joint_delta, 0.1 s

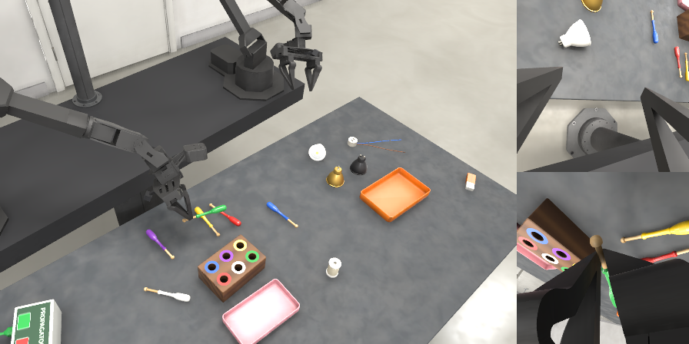R joints 56 24 96 -33 37 11, 408 -68 91, 52 19 -83, -81 41 -41, 4. L joints -16 -40 152 48 49 128, 299 421 168, 55 -42 -72, -26 -91 34, 66. Camera 919 -405 855, -47 51 -72, 70 72 6

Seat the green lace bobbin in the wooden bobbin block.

R500504490437500399496
